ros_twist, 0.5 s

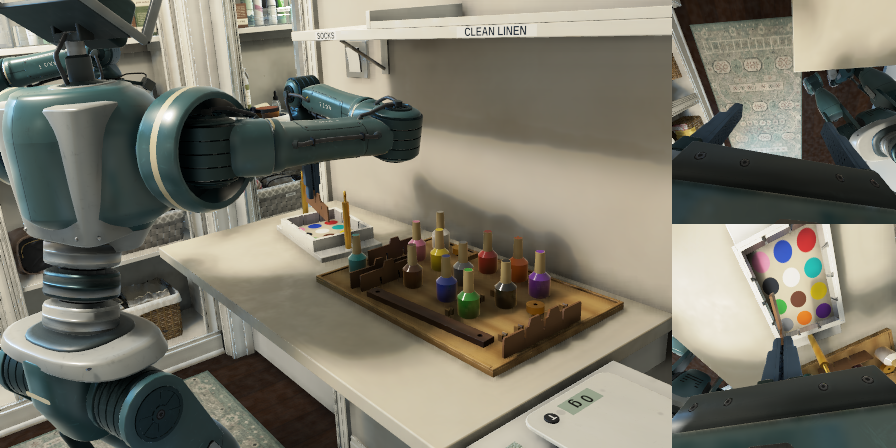R 441 -120 128, -1 -1 -100, 77 -64 0, 2. L 290 282 231, 0 0 -100, -64 -77 0, 110. Base. Camera -594 -876 483, 78 53 -32, 54 -84 -8

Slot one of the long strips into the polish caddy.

right_twist: {linear: {x: 0.107, y: 0.083, z: -0.072}, angular: {x: -0.01, y: -0.01, z: 0.26}}
right_gripper: {position: 0.000}
left_twist: {linear: {x: 0.000, y: 0.000, z: 0.000}, angular: {x: 0.00, y: 0.00, z: 0.00}}
left_gripper: {position: 0.110}
cmd_vel: {linear: {x: 0.000, y: 0.000}, angular: {z: 0.000}}
